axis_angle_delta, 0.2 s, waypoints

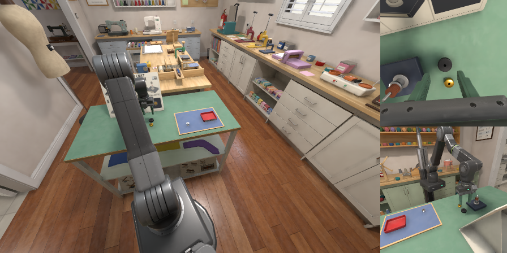R 677 -110 82, 0 0 -100, -38 -93 0, 52. Base. Camera -96 -39 675, 61 -33 -72, -47 -88 0

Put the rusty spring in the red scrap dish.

position: 0.5 2.8 3.8; rotation: 0.01 0.02 1.00 2.0; gripper: 3.8
base: 0.0 0.0 0.0
